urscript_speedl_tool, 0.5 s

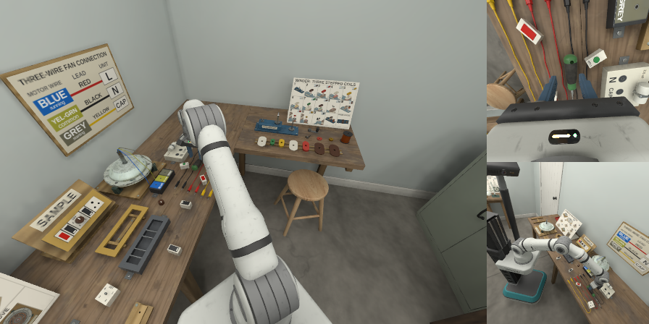R -243 640 742, -1 100 1, -97 -1 26, 43. Base. Head -35 43. Camera 706, 0 68 74, 100 0 0

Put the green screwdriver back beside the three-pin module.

speedl(in_tool([-0.005, -0.113, -0.173, 0.00, 0.00, 0.00]), a=5)
rq_move(154)
set_base([0.000, 0.000, 0.000])
set_head([0.00, 0.00])
